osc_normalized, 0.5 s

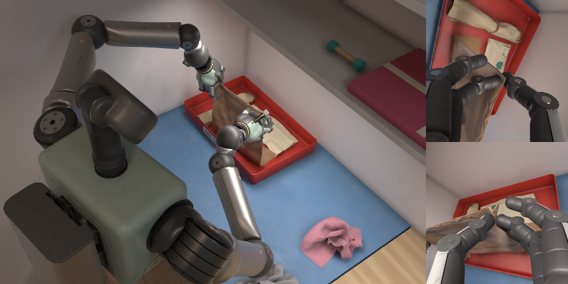R 664 74 235, 88 20 -43, -1 -89 -45, 0, tips 0 -12 146, 23 19 146, 0 6 145, -23 20 146. L 696 291 242, 51 7 -86, 85 12 51, 0, tips 0 13 146, 23 -21 147, 0 -2 139, -23 -32 147. Base. Camera -284 -606 1349, 50 47 -73, 69 -73 1

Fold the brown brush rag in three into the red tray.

[0.026, -0.001, 0.025, 0.096, 0.096, -0.151, 1.00, 0.000, 0.000, 0.000, 0.000, 0.000, 0.000, 0.000, 0.000, 0.000, 0.000, 0.000, 0.000, 0.029, -0.008, 0.021, 0.003, -0.025, -0.001, 1.00, 0.000, 0.000, 0.000, 0.000, 0.000, 0.000, 0.000, 0.000, 0.000, 0.000, 0.000, 0.000, 0.000, 0.000, 0.000]
